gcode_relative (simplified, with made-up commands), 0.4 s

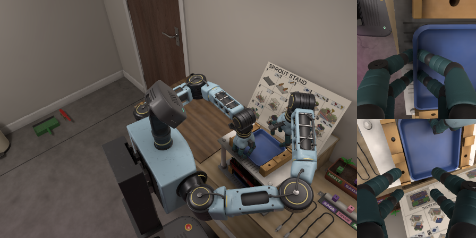R 494 -136 395, 0 21 -98, 10 97 21, 42, tips 18 -29 131, 19 29 131, -19 29 131, -19 -29 131. L 390 -46 269, 7 0 -100, 100 6 7, 0, tips 19 6 130, 19 -6 131, -19 -6 130, -19 6 130. Base. Camera -136 -631 1254, 27 66 -70, 88 -47 -10

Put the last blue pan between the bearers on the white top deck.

T1 G91 G1 X-0.3 Y0.1 Z0.1 A0.0 B0.0 C0.0 S41.4
T2 G91 G1 X0.2 Y0.3 Z-8.3
